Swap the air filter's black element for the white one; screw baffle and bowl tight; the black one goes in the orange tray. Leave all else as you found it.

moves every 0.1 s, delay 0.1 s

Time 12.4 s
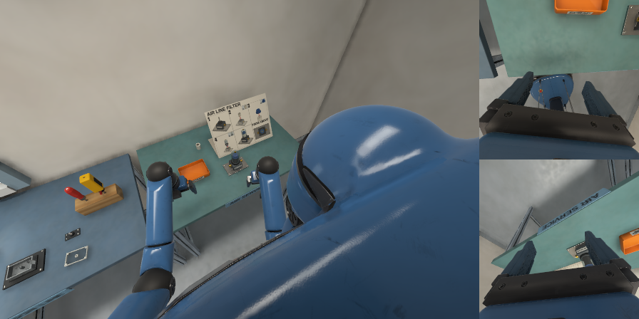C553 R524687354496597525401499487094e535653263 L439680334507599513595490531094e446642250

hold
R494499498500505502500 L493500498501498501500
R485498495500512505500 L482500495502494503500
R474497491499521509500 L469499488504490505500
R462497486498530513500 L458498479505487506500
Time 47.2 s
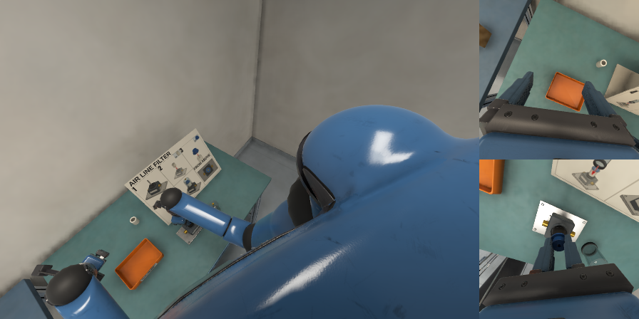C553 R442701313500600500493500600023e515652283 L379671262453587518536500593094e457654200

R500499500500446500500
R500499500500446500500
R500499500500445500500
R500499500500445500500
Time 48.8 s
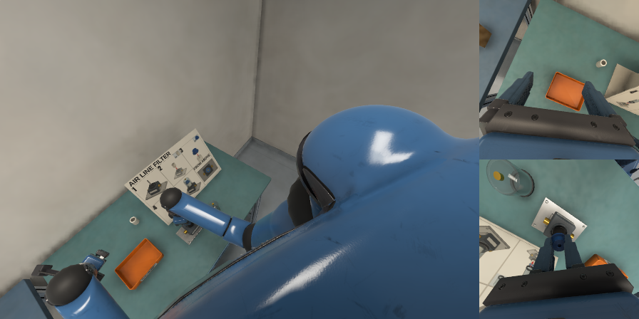C553 R442701313500600500526500403023e515652283 L379671262453587518536500593094e457654200

R499499500500446500500
R499499500500445500500
R499499500500445500500
R499499499500445500500
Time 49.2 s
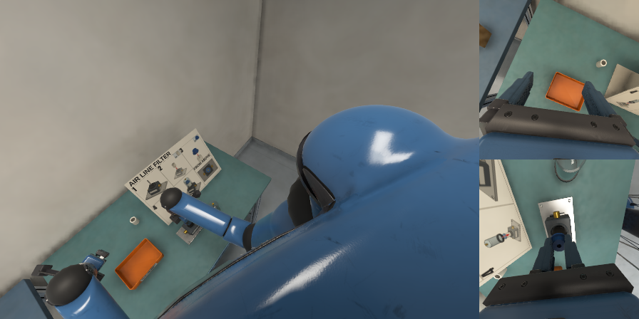C553 R442701313500600500589500454023e515652283 L379671262453587518536500593094e457654200

R499499499500446500500
R499499499500446500500
R499499499500445500500
R499499499500445500500
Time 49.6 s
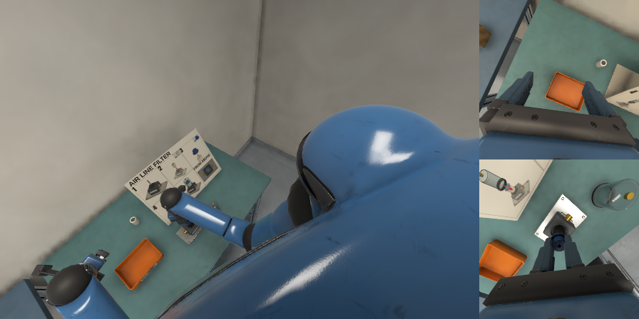C553 R442701313500600500594500535023e515652282 L379671262453587518536500593094e457654200

R499499499500449500511
R500499499500468500500
R500499500500489500500
R500499500500498500500
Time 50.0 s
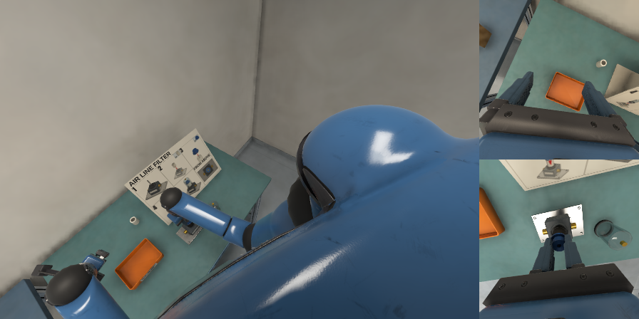C553 R442701313500600500558500582023e515652283 L379671262453587518536500593094e457654200

hold
R500500499
hold
hold
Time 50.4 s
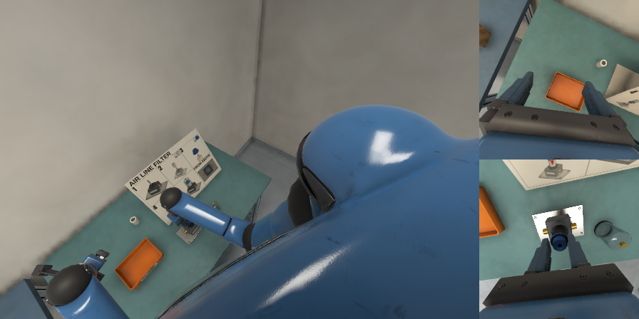C553 R442701313500600500557500582034e515652283 L379671262453587518536500593094e457654200

hold
R500500500500523500500
R500500500500546500500
R501500500500554500500
R501500500500555500500
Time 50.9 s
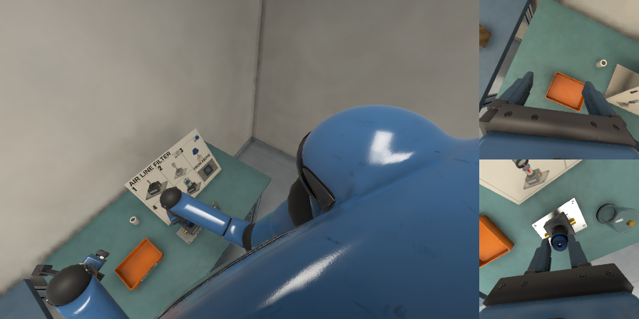C553 R442701313500600500587500549034e515652283 L379671262453587518536500593094e457654200

R500500500500554500500
R500500500500554500500
R500500500500555500500
R500499500500555500500
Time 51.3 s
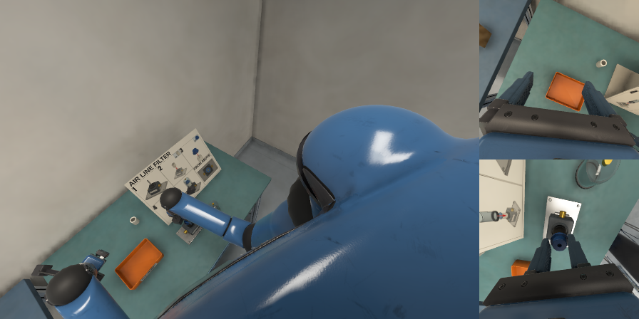C553 R442701313500600500595500468034e515652283 L379671262453587518536500593094e457654200

R500499500500554500500
R500500500500554500500
R500500500500554500500
R500500500500554500500
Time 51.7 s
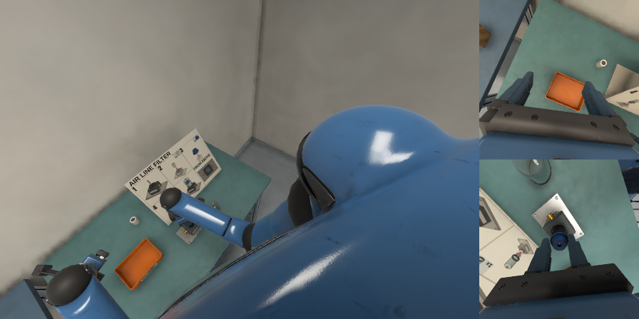C553 R442701313500600501531500405034e515652283 L379671262453587518536500593094e457654200

R500500499500554500500
R500500499500554500500
R500499500500555501500
R500499500500555501500
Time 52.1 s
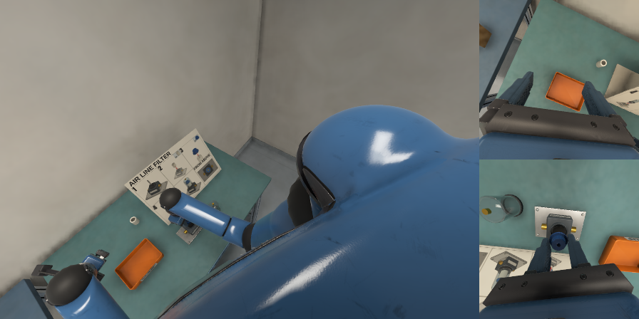C553 R442701313500600500460501409034e515652283 L379671262453587518536500593094e457654200

R501500500499554500500
R501500500499554500500
R500500500500554500500
R500500500500554500500
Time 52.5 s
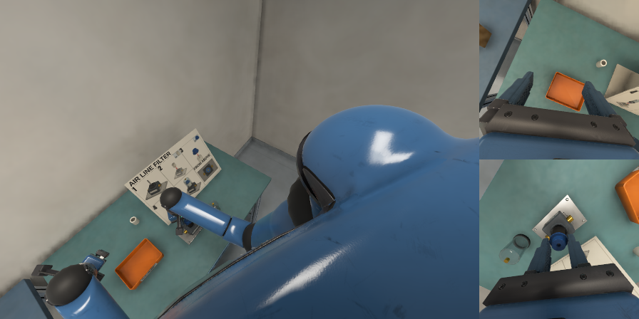C553 R442701313500600500405500469034e515652283 L379671262453587518536500593094e457654200

R500500500500554500500
R500500500500554500500
R500500500500555500500
R500499500500551500466
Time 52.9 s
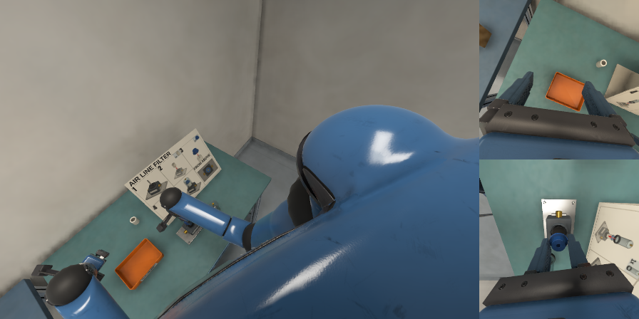C553 R442701313500600500418500558034e515652283 L379671262453587518536500593094e457654200

R500499500500530500500
R500500500500505500500
R500500499500477500500
R500500500500456500500
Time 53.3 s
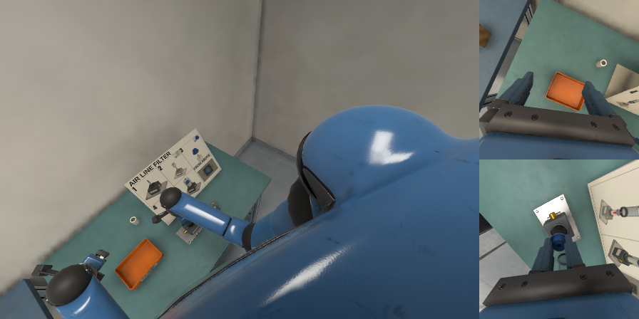C553 R442701313500600500431500573024e515652283 L379671263453587518536500593094e457654200

R500500500500447501500
R500500500500446501500
R499500500500446500500
R499500501500446500500
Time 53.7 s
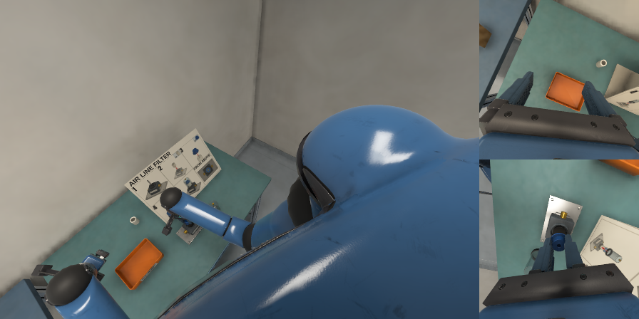C553 R442701313500600500400500502024e515652283 L379671262453587518536500593094e457654200

R499500501500446500500
R499500501500446500500
R499500500500446501500
R499500500500446501500
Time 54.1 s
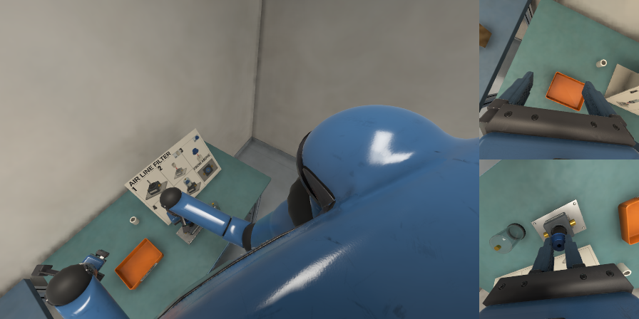C553 R442701313500600500431500428024e515652283 L379671263453587518536500593094e457654200

R499500500500445500500
R498500500500445500500
R498500500500446501500
R498500500500446501500
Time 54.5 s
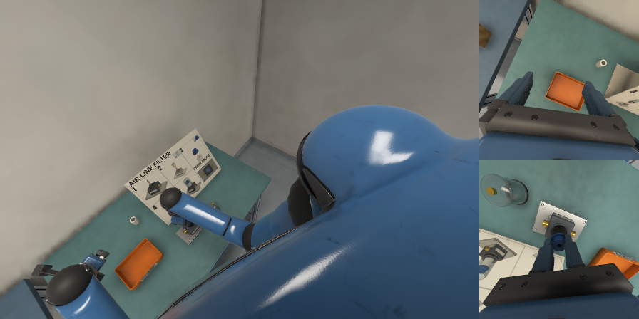C553 R442701313500600500507500400024e515652283 L379671262453587518536500593094e456654200

R498500500500446500500
R498500500500446500500
R499500499500446500500
R499500499500446500500
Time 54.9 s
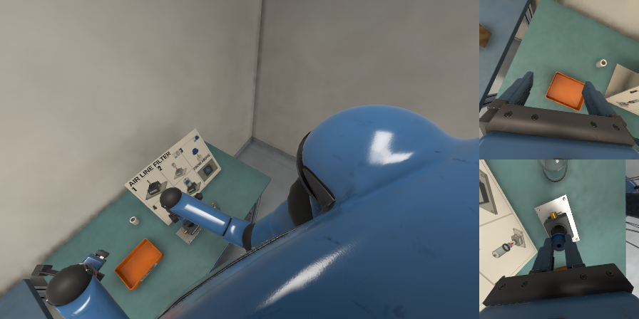C553 R442701313500600500578500437024e515652283 L379671262453587518536500593094e457654200

R499500499500446500500
R499500499500446500500
R499500499500445500500
R499500499500445500500
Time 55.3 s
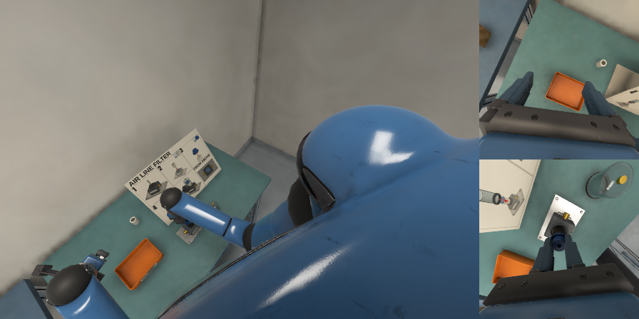C553 R442701313500600500599500515024e515652283 L379671262453587518536500593094e457654200

R499500499500446500500
R499500499500450499510
R500500499500468499500
R500500499500488500500
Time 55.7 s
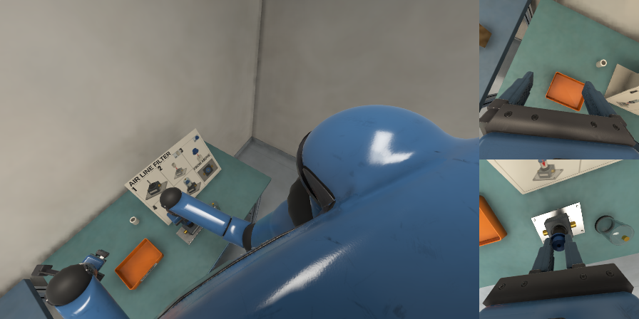C553 R442701313500600500561500579026e515652283 L379671262453587518536500593094e457654200

hold
hold
hold
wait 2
R500500500500523500500
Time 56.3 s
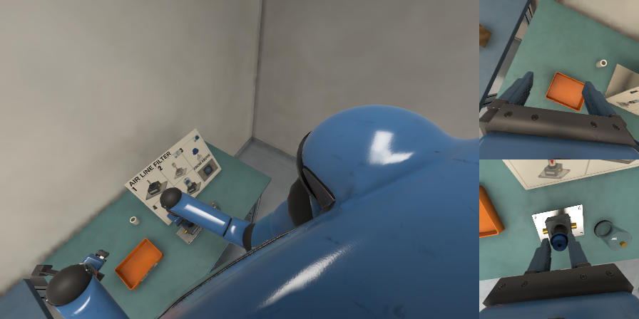C553 R442701313500600500557500582034e515652283 L379671262453587518536500593094e457654200

R500500500500546500500
R500500500500554500500
R500499500500555500500
R500499500500554500500
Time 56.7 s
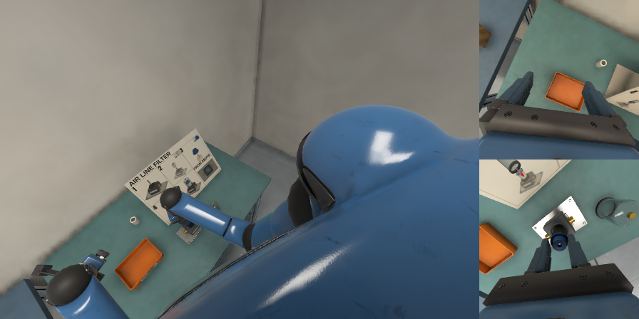C553 R442701313500600500592500539034e515652283 L379671262453587518536500593094e457654200

R500500500500554500500
R500500500500554500500
R500500500500554500500
R500500500500555500500
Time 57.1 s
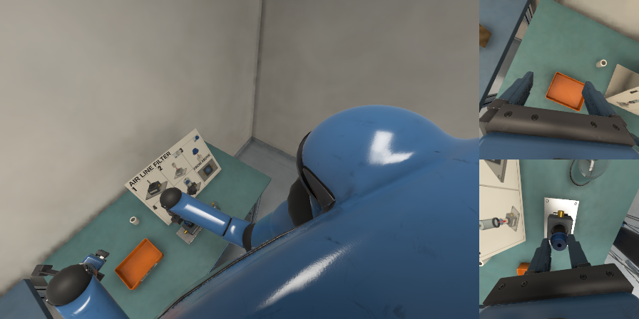C553 R442701313500600500591500459034e515652283 L379671262453587518536500593094e457654200

R500500500500555500500
R500500500500554500500
R500500500500554500500
R500499500500554500500
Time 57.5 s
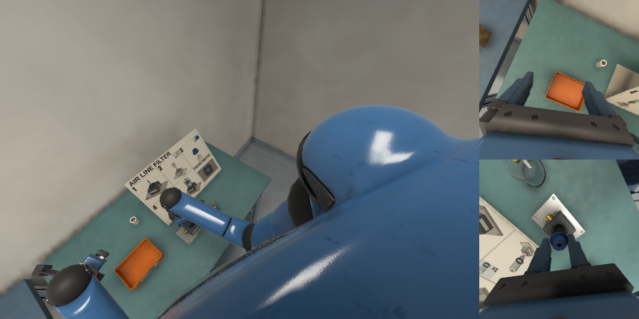C553 R442701313500600500531500405034e515652283 L379671262453587518536500593094e457654200

R500499500500554500500
R500500499500554500500
R501500499500555500500
R501500500500555501500
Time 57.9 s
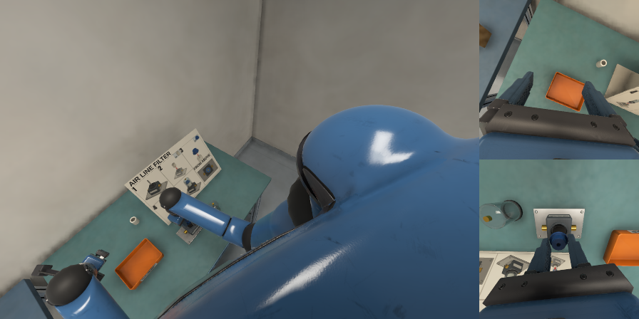C553 R442701313500600500450500413034e515652283 L379671262453587518536500593094e457654200

R500500500500554501500
R500500500500554500500
R500499500500554500500
R500499500500554500500
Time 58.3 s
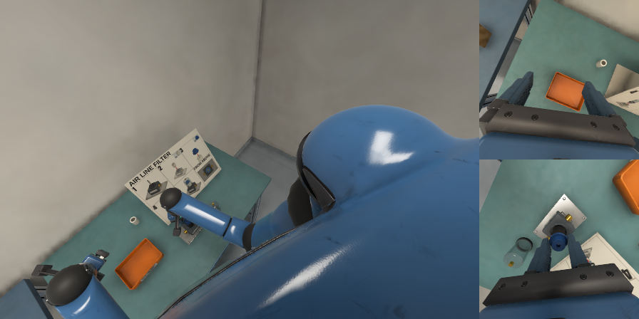C553 R442701313500600500402500479034e515652283 L379671262453587518536500593094e457654200

R500500500500554500500
R500500500500555500500
R500500500500551501466
R500500500500530501500
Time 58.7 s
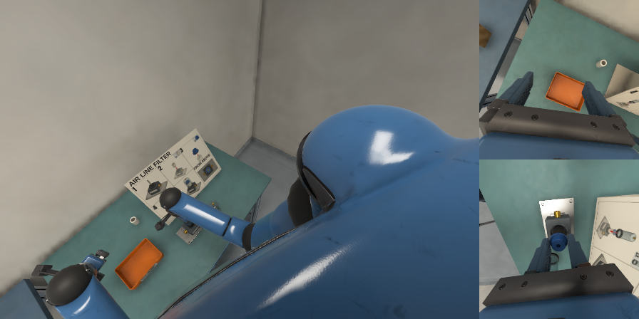C553 R442701313500600500418500558034e515652283 L379671262453587518536500593094e457654200

R501500500500505500500
R500499500500477500500
R500499500500456500500
R500499500500448500500
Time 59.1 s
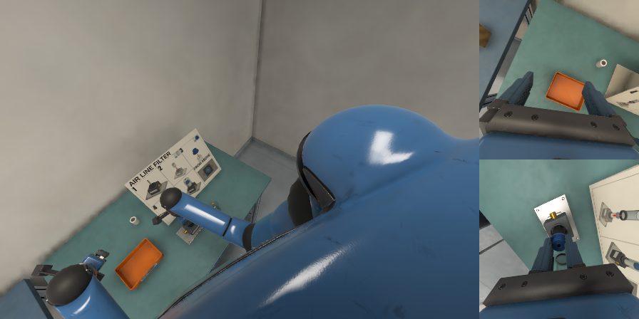C553 R442701313500600500425500567025e515652283 L379671262453587518536500593094e457654200

R499499500500446500500
R499499500500446500500
R499499500500446500500
R499499500500446500500
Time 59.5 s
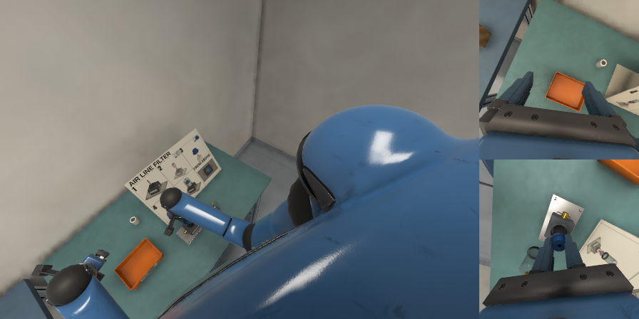C553 R442701313500600500400500492025e515652283 L379671262453587518536500593094e457654200

R499499500500445500500
R499499500500445500500
R499499500500446500500
R499499500500446500500
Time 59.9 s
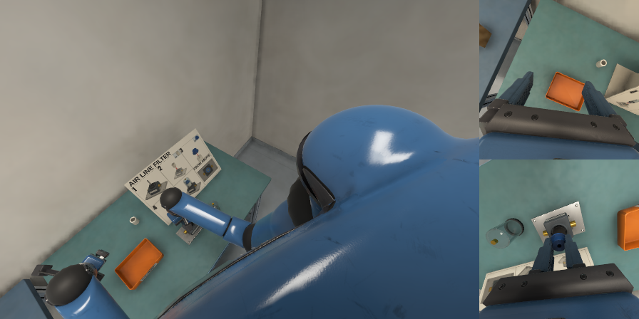C553 R442701313500600500439500421025e515652283 L379671262453587518536500593094e457654200

R499499500500446500500
R498499500500446500500
R498499500500446500500
R498499500500446500500
